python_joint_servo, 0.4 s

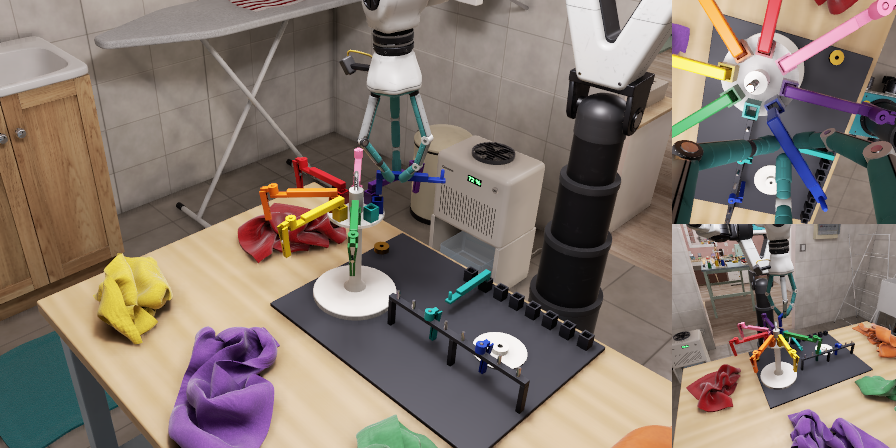R joints 107 40 -108 116 101 -76 -89, 518 -110 258, -3 6 -100, -94 33 5, 12, tips 0 -11 198, 13 8 200, -10 5 199. Torso joints 488. Base. Camera 1308 514 803, -61 -58 -54, -69 72 0
arm.servo_j([1.867, 0.702, -1.883, 2.019, 1.765, -1.321, -1.545])
arm.gripper.move(0.012)
arm.move_thumb(0.000, -0.011, 0.198)
arm.move_index(0.013, 0.008, 0.200)
arm.move_middle(-0.010, 0.005, 0.199)
torso.move(0.488)
base.move(0.000, 0.000, 0.000)

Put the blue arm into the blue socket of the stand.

arm.servo_j([1.844, 0.658, -1.870, 1.918, 1.847, -1.372, -1.626])
arm.gripper.move(0.000)
arm.move_thumb(0.000, -0.008, 0.198)
arm.move_index(0.007, 0.004, 0.198)
arm.move_middle(-0.007, 0.007, 0.198)
